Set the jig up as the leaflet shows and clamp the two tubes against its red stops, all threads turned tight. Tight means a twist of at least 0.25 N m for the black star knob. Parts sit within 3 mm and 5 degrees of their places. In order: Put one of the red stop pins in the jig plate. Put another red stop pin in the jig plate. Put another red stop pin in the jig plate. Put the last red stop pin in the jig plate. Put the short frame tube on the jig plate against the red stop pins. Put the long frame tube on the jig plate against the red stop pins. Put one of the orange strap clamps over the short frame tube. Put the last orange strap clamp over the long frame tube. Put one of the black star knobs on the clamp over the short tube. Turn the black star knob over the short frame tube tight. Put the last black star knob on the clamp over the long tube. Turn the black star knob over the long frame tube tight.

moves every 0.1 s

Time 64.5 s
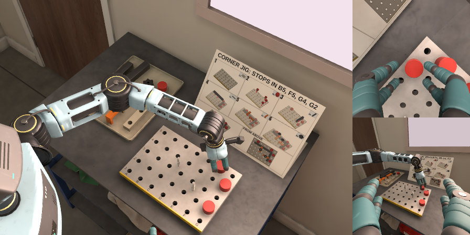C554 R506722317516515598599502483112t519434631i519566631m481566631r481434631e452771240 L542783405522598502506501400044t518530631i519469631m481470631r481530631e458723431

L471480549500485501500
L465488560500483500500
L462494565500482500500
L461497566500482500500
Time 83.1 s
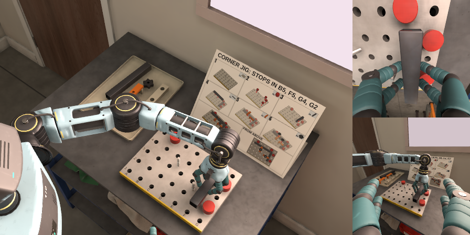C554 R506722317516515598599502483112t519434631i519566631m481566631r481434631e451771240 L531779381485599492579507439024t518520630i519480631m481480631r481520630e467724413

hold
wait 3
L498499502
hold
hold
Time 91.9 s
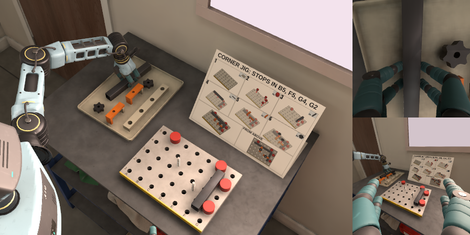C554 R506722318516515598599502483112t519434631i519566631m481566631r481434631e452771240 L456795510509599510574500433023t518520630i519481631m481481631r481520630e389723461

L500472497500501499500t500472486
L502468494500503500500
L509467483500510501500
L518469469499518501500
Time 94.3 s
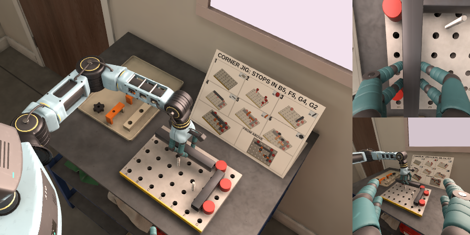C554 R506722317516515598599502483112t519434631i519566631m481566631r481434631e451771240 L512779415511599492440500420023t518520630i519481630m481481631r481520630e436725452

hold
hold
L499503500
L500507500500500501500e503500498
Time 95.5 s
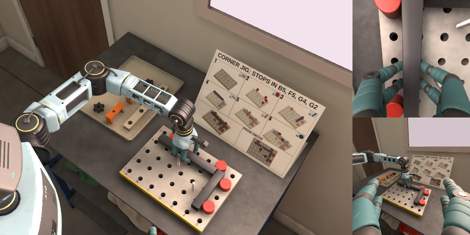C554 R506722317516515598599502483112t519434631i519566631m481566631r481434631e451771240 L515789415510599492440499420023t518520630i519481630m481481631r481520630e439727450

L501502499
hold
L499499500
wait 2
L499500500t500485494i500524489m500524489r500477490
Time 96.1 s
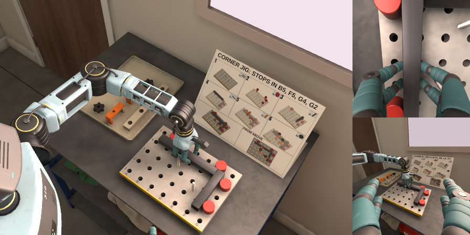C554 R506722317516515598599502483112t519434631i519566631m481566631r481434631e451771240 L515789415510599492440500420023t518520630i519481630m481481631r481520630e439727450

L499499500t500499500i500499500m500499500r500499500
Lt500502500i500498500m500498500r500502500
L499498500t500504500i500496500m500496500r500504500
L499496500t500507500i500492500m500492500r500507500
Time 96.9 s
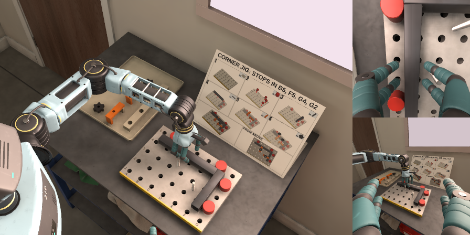C554 R506722317516515598599502483112t519434631i519566631m481566631r481434631e452771240 L515783415511599492441500419043t518530631i519471631m481471631r481529631e439726451

L477465513501482501500
L461472523501472501500
L449483531501465502500
L441493536501462502500
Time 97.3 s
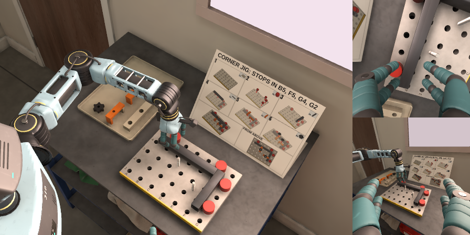C554 R506722317516515598599502483112t519434631i519566631m481566631r481434631e451771240 L501774424512599497472501404043t518530631i519470631m481470631r481529631e427723457

L438499538501461501500
L436504538502462501500
L436506538502463500500
L436507538501463500500
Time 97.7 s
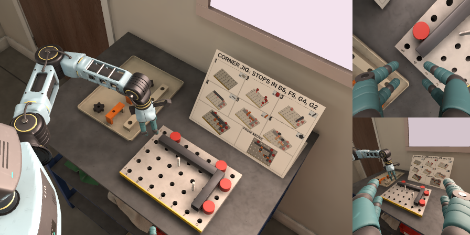C554 R506722317516515598599502483112t519434631i519566631m481566631r481434631e452771240 L479775438513599505518502402043t518530631i519470631m481470631r481529631e403722462

L437508538501463499500
L437509538501463498500e430498486
L437509537502463497500e432498479
L441509535501465497500e437500475
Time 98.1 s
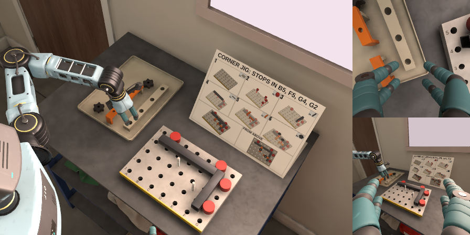C554 R506722318516515598599502483112t519434631i519566631m481566631r481434631e452771240 L457778452513598512560502420043t518530631i519470631m481470631r481529631e377721458

L447509531501468497500
L458509524501475497500
L469508517501482498500
L482505510
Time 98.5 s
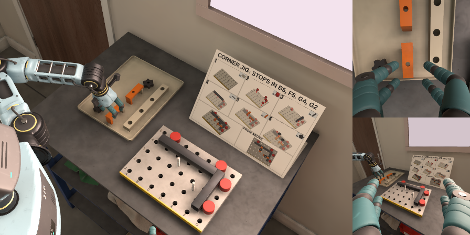C554 R506722317516515598599502483112t519434631i519566631m481566631r481434631e452771240 L443782461513598516580499440043t518530631i519470631m481470631r481529631e361721449

hold
hold
hold
hold
L500506499
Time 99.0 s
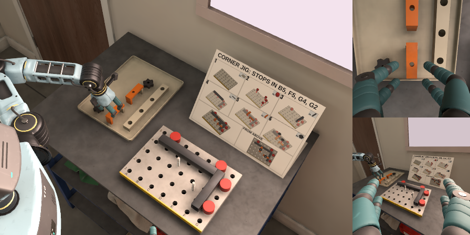C554 R506722317516515598599502483112t519434631i519566631m481566631r481434631e452771240 L442782462512598516581500442043t518530631i519470631m481470631r481529631e359720448

L500513499501499500500
L500518499
L499519499
L499518499
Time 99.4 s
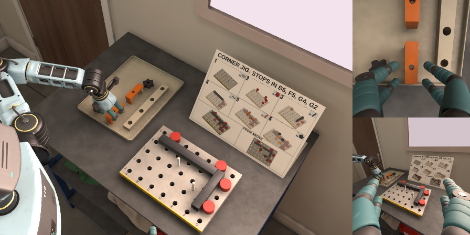C554 R506722318516515598599502483112t519434631i519566631m481566631r481434631e452770240 L442789462512598517582500442043t518530631i519470631m481470631r481529631e361720449

L499516499e502503502
L499510499
hold
hold
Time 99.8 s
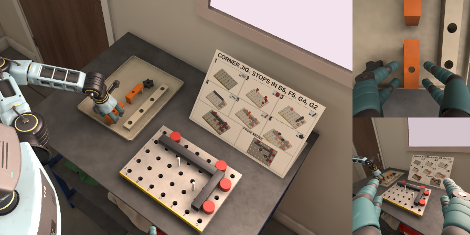C554 R506722317516515598599502483112t519434631i519566631m481566631r481434631e452771240 L442792462512598517582500442043t518530631i519470631m481470631r481529631e361720449

hold
L500500500t500495500i500505500m500505500r500496500
hold
Lt500495500m500505500r500496500
Lt500495500i500504500m500505500r500496500
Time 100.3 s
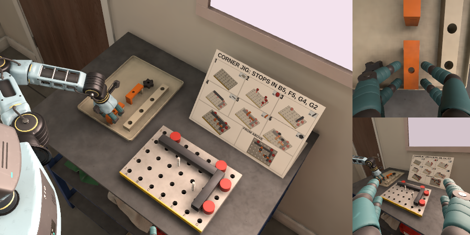C554 R506722318516515598599502483112t519434631i519566631m481566631r481434631e452771240 L443792462512598517582500442033t518524631i519475631m481475631r481525631e362721450

Lt500495500i500504500m500505500r500496500
Lt500495500i500504500m500505500r500496500
Lt500495500i500504500m500505500r500496500
Lt500499500i500504500m500505500r500496500
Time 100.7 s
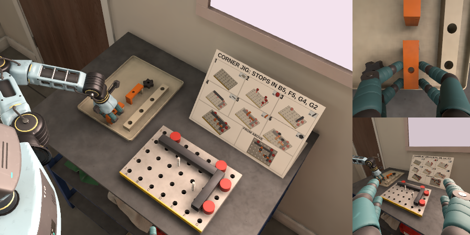C554 R506722317516515598599502483112t519434631i519566631m481566631r481434631e452771240 L443792462512598517582500442024t518519632i519479631m481480631r481521631e362720450

Li500504500m500499500r500496500
Lt500498499i500501500m500501499r500501500
Lt500492497i500508497m500510496r500492497
L499498499t500486495i500517493m500520493r500482493
L499490499t500483493i500524489m500525489r500476490
L501481497500502500500i500523490m500524490
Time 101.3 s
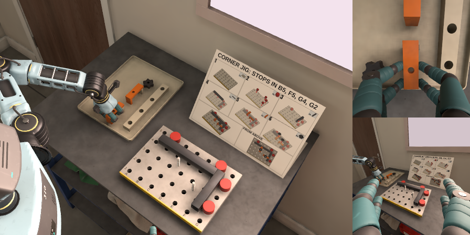C554 R506722318516515598599502483112t519434631i519566631m481566631r481434631e452771240 L443792462512598517582500442020t518517630i519481630m481482630r481518630e361720449

L510476488499509501500
L522475476499518502500r500478491
L535478463498527503500i500523490
L545480454498532503500
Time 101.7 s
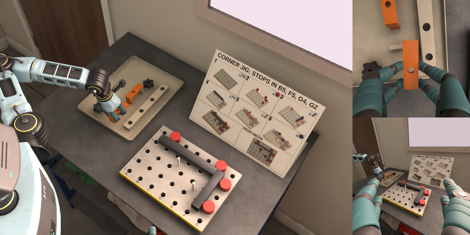C554 R506722318516515598599502483112t519434631i519566631m481566631r481434631e452771240 L449783455513598514569501428020t518517630i519481630m481482631r481518630e367720453

L550483449498533503500
L552485446498533502500
L552487445498532501500
L552488445498532500500
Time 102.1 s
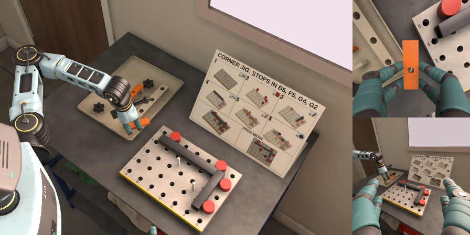C554 R506722318516515598599502483112t519434631i519566631m481566631r481434631e452771240 L468778436513599506535501406020t518517630i519481630m481482631r481518630e390722461

L553489444498531499500e574502504
L553489444498531498500e574499496
L553490444499531498500e573498490
L553492445499531497500e569499483
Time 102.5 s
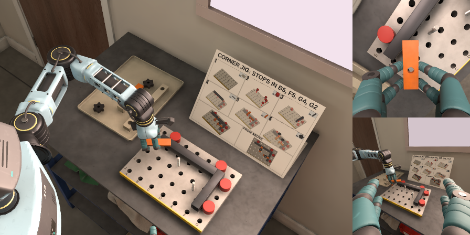C554 R506722318516515598599502483112t519434631i519566631m481566631r481434631e451770240 L487775416514599499497499400020t518517630i519481630m481482631r481518630e416722460

L553494445499532497500e566500477
L553495446498532496500e562500472
L550499448498530495500e555500469
L545502453499528495500
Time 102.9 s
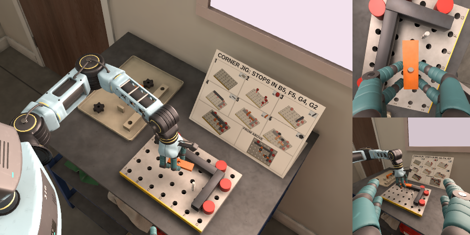C554 R506722317516515598599502483112t519434631i519566631m481566631r481434631e451770240 L506773396515599491459498409020t518517630i519481630m481482631r481518630e439722450

L535506464499522495500
L524509475499515496500
L513507487
hold
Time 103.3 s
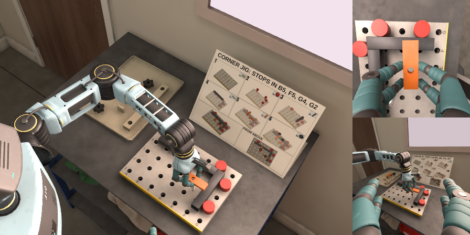C554 R506722317516515598599502483112t519434631i519566631m481566631r481434631e451770240 L516776385515598487440499420020t518517630i519481630m481482631r481518630e449723442

hold
L499499501500500499500
hold
L499499501
hold
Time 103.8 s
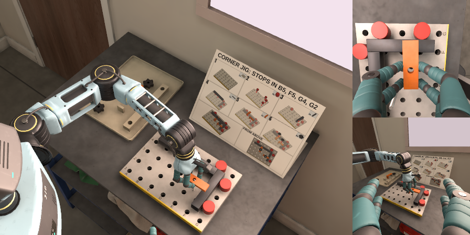C554 R506722317516515598599502483112t519434631i519566631m481566631r481434631e451770240 L517777385516598487440500420020t518517630i519481630m481482631r481518630e449723442

L498499502
L498499502
Lt500485495r500478490
L499499501
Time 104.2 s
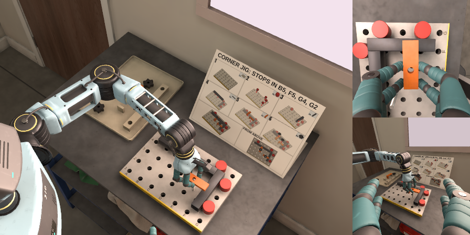C554 R506722317516515598599502483112t519434631i519566631m481566631r481434631e451770240 L516777386517598487440500420020t518517630i519481630m481482631r481518630e449724443

hold
hold
hold
L498502499501501500500
L498505498502503500500
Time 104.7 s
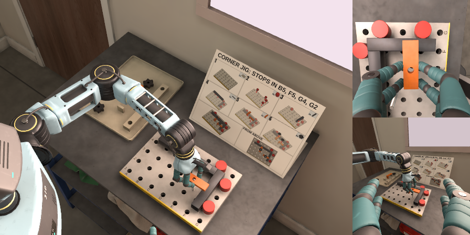C554 R506722317516515598599502483112t519434631i519566631m481566631r481434631e451770240 L516777386516598488439500421020t518517631i519481630m481482631r481518630e449724442

L499505498
L499502499
hold
hold
hold
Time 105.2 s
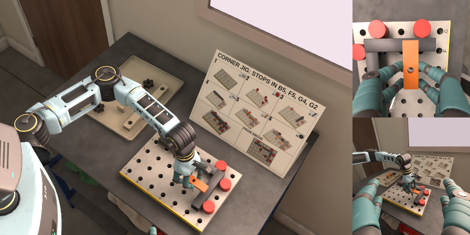C554 R506722317516515598599502483112t519434631i519566631m481566631r481434631e451770240 L516779385516598488438501422020t518517631i519481630m481482631r481518630e449724442

hold
hold
L499499499
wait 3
L499500500
L499502500501500500500
L499505500
L498506500
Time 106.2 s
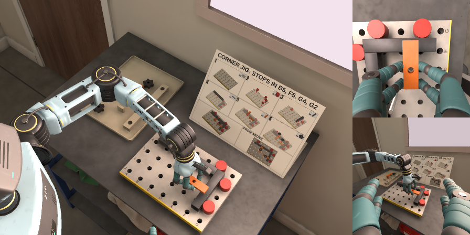C554 R506722317516515598599502483112t519434631i519566631m481566631r481434631e451770240 L516779385516598489438501422020t518517631i519481630m481482631r481518630e450724441

L498509500
L498511500
L499513500
L499512500
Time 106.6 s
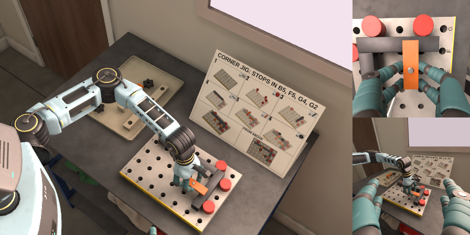C554 R506722317516515598599502483112t519434631i519566631m481566631r481434631e451770240 L516783385516598489438502422020t518517631i519481630m481482631r481518630e450726441

L499508500
hold
hold
hold
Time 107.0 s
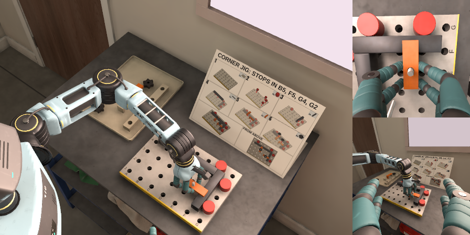C554 R506722317516515598599502483112t519434631i519566631m481566631r481434631e451770240 L516786385516598489438502422020t518517631i519481630m481482631r481518630e450727441

Lt500493498i500512496m500512496r500488496
L499499500t500501500i500501500m500499500r500501500
Lt500502500i500498500m500498500r500502500
L499498500t500504500i500496500m500496500r500504500
L499496500t500511500i500490500m500491500r500510500
L499493500i500490500m500491500
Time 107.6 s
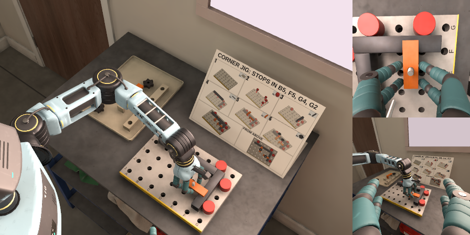C554 R506722317516515598599502483112t519434631i519566631m481566631r481434631e451770240 L516786385516598489438502422028t518521631i519477631m481478631r481522631e450727441

L499485500i500495500r500506500
L498477502500498500500m500497500
L492469513500492501500
L484466526501484501500
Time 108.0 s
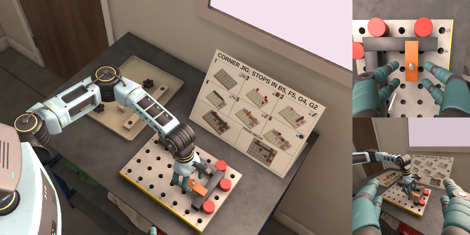C554 R506722317516515598599502483112t519434631i519566631m481566631r481434631e451770240 L516778386516598490440501420043t518530631i519470631m481470631r481529631e449724442

L474473543501476502500
L467484555502470502500
L463494562502469501500
L462500564502469501500
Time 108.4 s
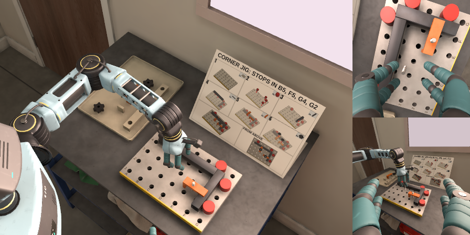C554 R506722317516515598599502483112t519434631i519566631m481566631r481434631e451770240 L506771404517598497469502405043t518530631i519470631m481470631r481529631e436721453

L461504565502470501500
L461506565502470500500
L461507564502471499500
L462507564502472499500
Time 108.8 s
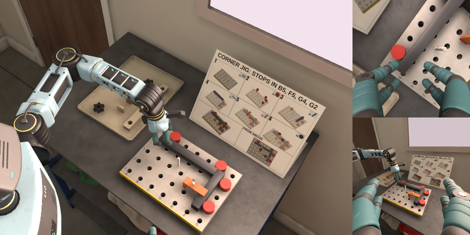C554 R506722317516515598599502483112t519434631i519566631m481566631r481434631e451770240 L494773424518598504501504400043t518530631i519470631m481470631r481529631e415722460

L462508564502472499500
L462508564502472498500
L461509564502472497500
L461509564502472496500e452500496
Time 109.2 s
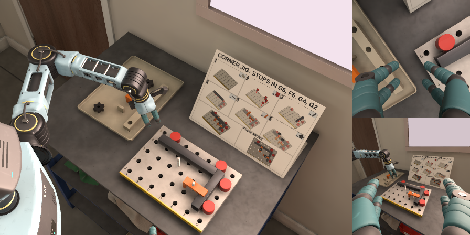C554 R506722317516515598599502483112t519434631i519566631m481566631r481434631e451770240 L480776451518598512539504408043t518530631i519470631m481470631r481529631e395722462

L461510564502472496500e456501493
L462510562502472495500e461502492
L465509558502473495500e468500492
L468508552502475495500e474500492
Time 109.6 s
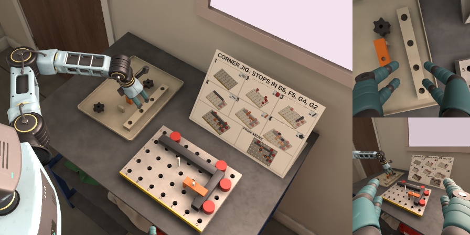C554 R506722318516515598599502483112t519434631i519566631m481566631r481434631e452771240 L467780473518596520568502427043t518530631i519470631m481470631r481529631e380722459

L474508541502481496500e482500494
L481507530501487497500e488500496
L489504516501493498500e494501498
hold
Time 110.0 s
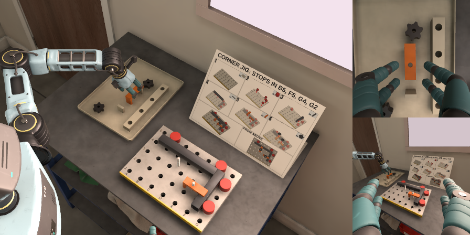C554 R506722318516515598599502483112t519434631i519566631m481566631r481434631e452771240 L460782486518595524581499441043t518530631i519470631m481470631r481529631e375722457

L498499501501499500500
hold
hold
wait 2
L500499498
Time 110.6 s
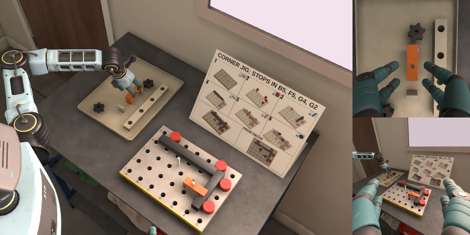C554 R506722318516515598599502483112t519434631i519566631m481566631r481434631e452771240 L459782486518595525581500442043t518530631i519470631m481470631r481529631e375722457

hold
hold
hold
L500506499
L500513499
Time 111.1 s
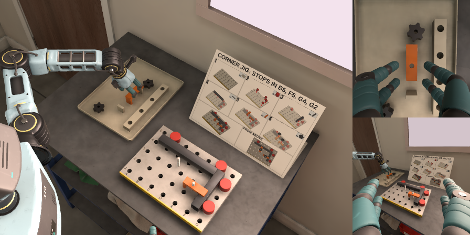C554 R506722318516515598599502483112t519434631i519566631m481566631r481434631e452771240 L460783486518595525581500442043t518530631i519470631m481470631r481529631e375722457

L500518499
L500519499
L499519498
L499515498
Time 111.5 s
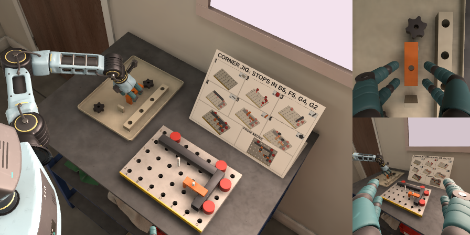C554 R506722318516515598599502483112t519434631i519566631m481566631r481434631e452771240 L460790486518595525581500442043t518530631i519470631m481470631r481529631e376722457

L499509499
L499504499
hold
hold
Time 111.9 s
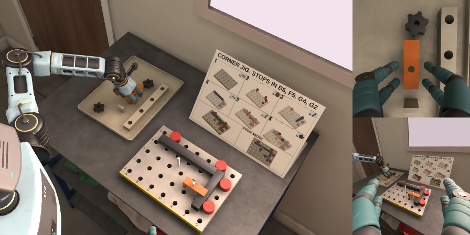C554 R506722318516515598599502483112t519434631i519566631m481566631r481434631e452771240 L460793486518595525581500442043t518530631i519470631m481470631r481529631e377722458

hold
Lt500495500i500505500m500505500r500496500
L499500499
Lt500495500i500505500m500505500r500496500
Lt500495500i500505500m500505500r500496500
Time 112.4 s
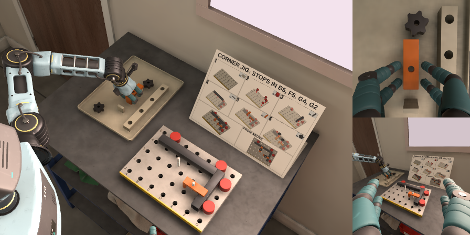C554 R506722318516515598599502483112t519434631i519566631m481566631r481434631e452771240 L460793486518595525581500442033t518525631i519475631m481475631r481525631e377722458

Lt500495500i500505500m500505500r500496500
Lt500495500i500505500m500505500r500496500
Lt500495500i500504500m500505500r500496500
Lt500495500i500505500m500505500r500496500
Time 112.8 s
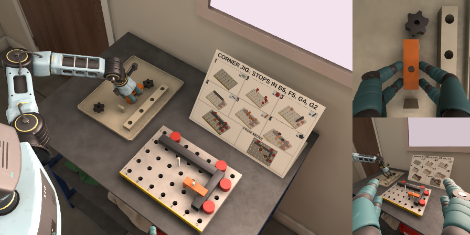C554 R506722318516515598599502483112t519434631i519566631m481566631r481434631e452771240 L460793486518595525581500442023t518519631i519480631m481480631r481521631e377722458

Lt501500500i500499500m500500499r500496500
Lt500501500i500499500r500496501
Lt500493498i500510497m500510497r500493498
L499498500t500486495i500519493m500520493r500484493
L499490499t500482493i500526489m500526489r500477489
L501480496
